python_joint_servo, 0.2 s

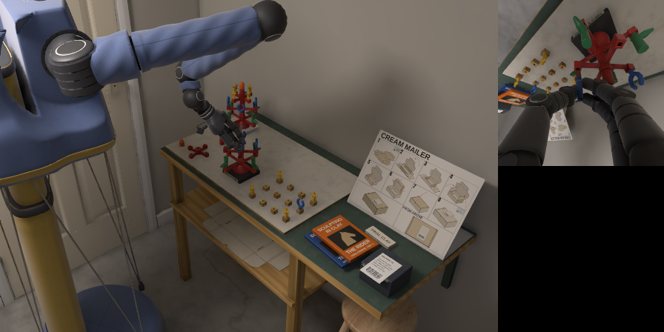R joints 100 14 -132 131 -84 -43 154, 628 -147 190, 56 -22 -80, 49 87 10, 0, tips 0 -9 176, 15 8 178, -15 11 178. Torso joints 882. Base. Camera -223 -1682 1300, 42 71 -57, 86 -51 -1
arm.servo_j([1.747, 0.249, -2.303, 2.283, -1.458, -0.743, 2.696])
arm.gripper.move(0.000)
arm.move_thumb(0.000, -0.009, 0.176)
arm.move_index(0.015, 0.008, 0.178)
arm.move_middle(-0.015, 0.011, 0.178)
torso.move(0.882)
base.move(0.000, 0.000, 0.000)

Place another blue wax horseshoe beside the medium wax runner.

arm.servo_j([1.754, 0.235, -2.327, 2.277, -1.433, -0.744, 2.699])
arm.move_thumb(0.000, -0.002, 0.173)
arm.move_index(0.015, 0.000, 0.174)
arm.move_middle(-0.015, 0.002, 0.174)
torso.move(0.885)
